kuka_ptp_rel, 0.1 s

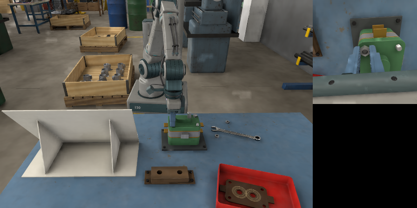R joints -36 21 -23 107 10 54 91, 506 145 123, 0 0 -100, -99 -14 0, 16. Torso joints 451. Base. Camera 1234 164 635, -86 -10 -51, -11 99 -1

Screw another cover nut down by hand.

PTP_REL {A1 -2.13, A2 0.24, A3 -2.58, A4 0.24, A5 1.11, A6 -0.21, A7 11.62}
GRIP(0.1)
